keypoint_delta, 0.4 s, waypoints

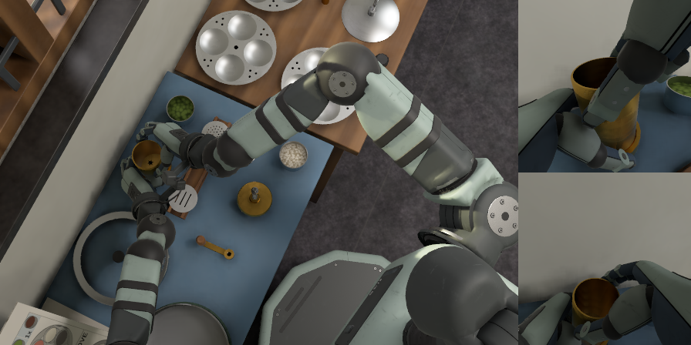R -201 1182 318, -56 79 -25, -42 -1 91, 61, tips 12 1 105, 20 75 105, 6 74 105, -9 34 52. L -206 1256 316, 30 74 60, 90 -1 -44, 64, tips 12 0 105, 20 -76 106, 7 -77 105, -9 -36 46. Base. Camera 1272, 1 97 23, 100 -1 0

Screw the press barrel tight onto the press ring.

R485501518554501466495502464t500493500i500509500m500510500r500500503 L499501500487500507514501494t504460494i497519499m500520497r500500500 B500500500
